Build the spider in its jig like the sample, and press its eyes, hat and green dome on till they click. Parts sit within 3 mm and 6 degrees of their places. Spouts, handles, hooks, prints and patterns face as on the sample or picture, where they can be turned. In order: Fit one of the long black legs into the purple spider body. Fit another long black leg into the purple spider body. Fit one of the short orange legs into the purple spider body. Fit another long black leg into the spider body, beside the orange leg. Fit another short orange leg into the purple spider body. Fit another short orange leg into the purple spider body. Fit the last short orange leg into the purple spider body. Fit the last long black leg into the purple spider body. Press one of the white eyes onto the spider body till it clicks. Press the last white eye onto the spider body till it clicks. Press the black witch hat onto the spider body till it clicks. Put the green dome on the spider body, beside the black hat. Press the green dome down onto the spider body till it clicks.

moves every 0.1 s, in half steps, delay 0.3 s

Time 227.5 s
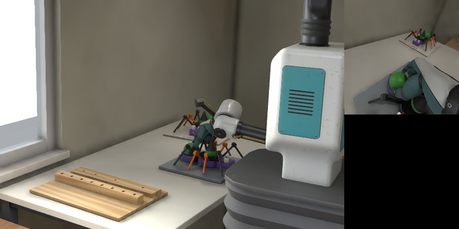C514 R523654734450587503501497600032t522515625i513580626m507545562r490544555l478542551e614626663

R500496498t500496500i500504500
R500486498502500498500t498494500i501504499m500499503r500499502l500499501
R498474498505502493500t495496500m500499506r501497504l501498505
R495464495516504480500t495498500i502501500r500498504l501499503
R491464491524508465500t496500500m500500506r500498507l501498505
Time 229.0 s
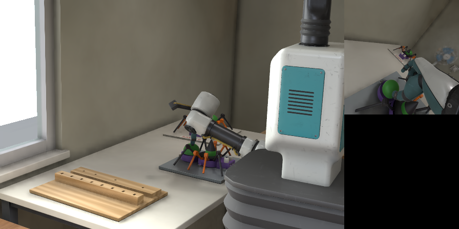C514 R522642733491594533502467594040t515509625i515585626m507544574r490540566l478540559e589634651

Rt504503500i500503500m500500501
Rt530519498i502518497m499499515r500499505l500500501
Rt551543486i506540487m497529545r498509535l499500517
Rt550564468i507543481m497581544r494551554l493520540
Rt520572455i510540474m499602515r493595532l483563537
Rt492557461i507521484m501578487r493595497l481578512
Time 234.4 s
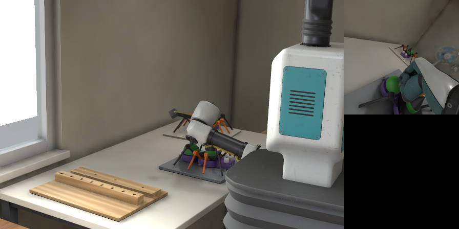C514 R522648732490593535502465594000t521544581i517549625m506544574r490541567l477539560e590636649

hold
Ri500496499
Ri500497500
hold
Ri500497499
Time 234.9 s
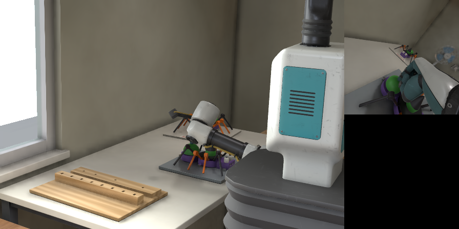C514 R522648732490593536502464593000t521544581i517551625m506544574r490541567l477539560e590636648

R500530500
R500530502
R499530504
hold
R498532502i500498499
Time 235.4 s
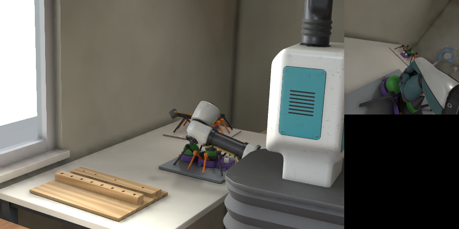C514 R522648732490593536502464593000t521544581i517549625m506544574r490541567l477539560e590636648

R498532502
R498532502i500499500
R498532502
hold
R498532502
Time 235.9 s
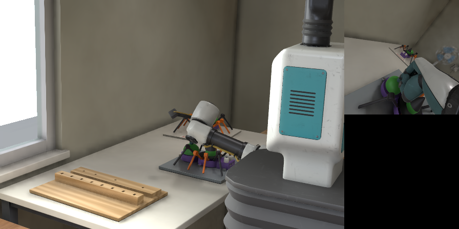C514 R522648733490593536502464593000t521544581i517546624m506544574r490541567l477539560e589635649

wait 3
R498534500
R498536500i500502501
R498538498
R498540498
Ri499504501
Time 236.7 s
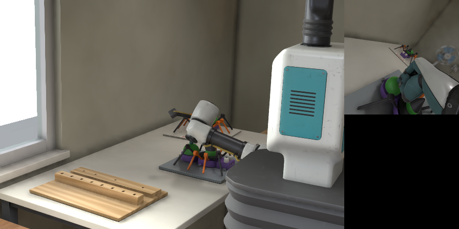C514 R522648733491593535502465593000t521544581i518545623m506544574r490541567l477539560e589635649

Ri499504501
Ri499505501
Ri500502500
Ri499504501
Ri499503501
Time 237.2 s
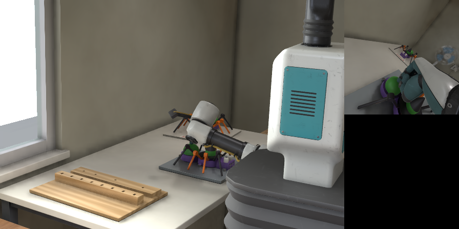C514 R522648733490593536502464593000t521544581i517546624m506544574r490541567l477539560e589635649

Ri499505502
R498536500i499503502
R500528498i499505502
R500522498i499502501
R500512498i499504501
R501504496
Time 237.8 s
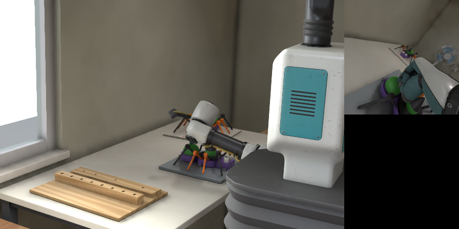C514 R522648733490593536502464593000t521544581i517547624m506544574r490541567l477539560e589635649

R501494496
R501486494i499505502
R499476496
R500472498493498507500i500501500
R502472504482496520500i500498499
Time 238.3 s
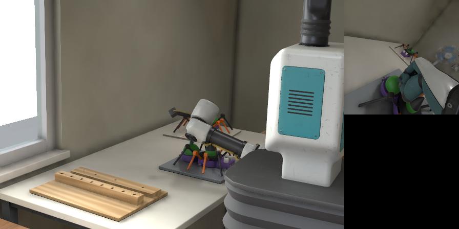C514 R522648733491594533502467594000t521544581i517547624m506544574r490541567l477539560e589635649

R505474505474494530500
R505474507470494532500i500497499
R503476508468492532500i500497499
R503476506468492532500
R502480502475494525500i500499500
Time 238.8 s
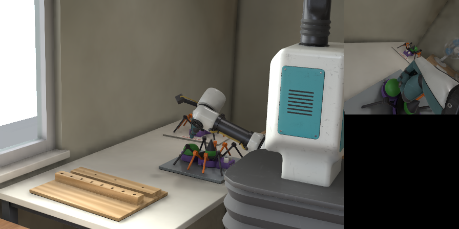C514 R522642733477595520503480598000t521544581i517549624m506544574r490541567l477539560e594632656

hold
Ri500501501
hold
R498496498
Ri500502501
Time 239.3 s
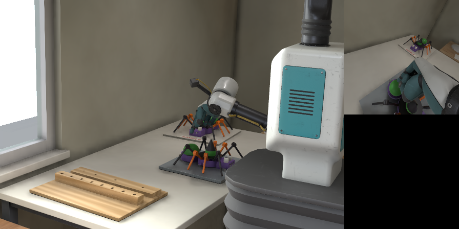C514 R522639734458591501501500600000t521544581i517547624m506544574r490541567l477539560e609621670

Rt499501507i498510503
Rt498493528i497529505
Rt495469542i497546502l501500500
Rt495450535i499547497
Rt497455517i501532495
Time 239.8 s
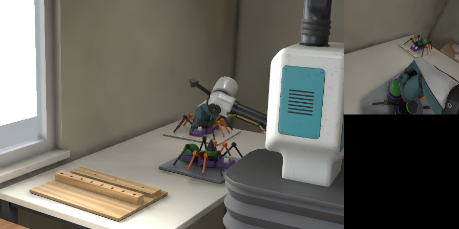C514 R522638734458591501501500600000t521544582i517549625m506544574r490541567l477539560e609621670

Rt499471501
Rt499487497
Ri500503499
hold
hold
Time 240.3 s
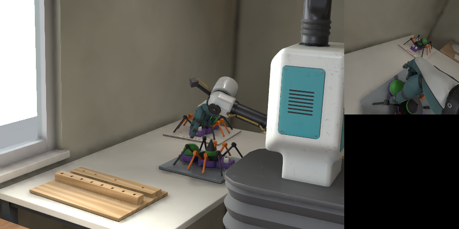C514 R522638734458591501501499600066t516493624i516603625m506544574r490541567l478539560e609621670

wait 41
R500504498t500514502i499493502
R500510498t500518502i499489502
R500514498t500516501i499489501
R500514498t500505500i500489500
R500514500t500502500i501500500
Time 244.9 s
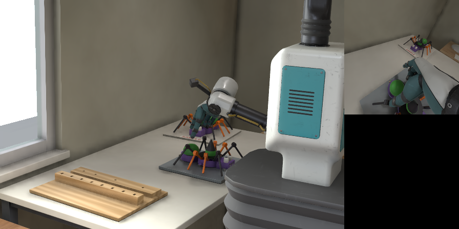C514 R522639734458591501501499600068t515490623i515604624m506544574r490541566l478539560e609621670

R500514500t501508500i501495500m500500499r500500498l501501499
R500514498t500502500i500497500m501500500r500500499l501500500
R500514498i500497500m500500501
R500514498498500500500t500498500i500501500m500500501r500500501
R500512498t500504500i500497500m500500499r501500500l500500499
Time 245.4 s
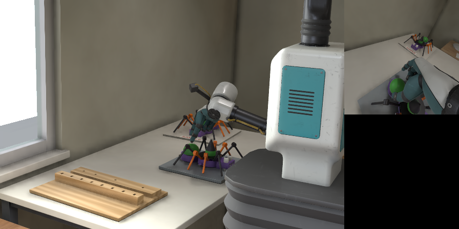C514 R522643734458591501501499600046t515507625i515592626m506544574r490541566l478539560e609623668

R500506498t500510500i500492500m500500497r500500497l500500498
Rt500512500i500489500l501500497
Rt500496500i500501500m500500501r500500501l500500501
Rr500500502
Rl500500502
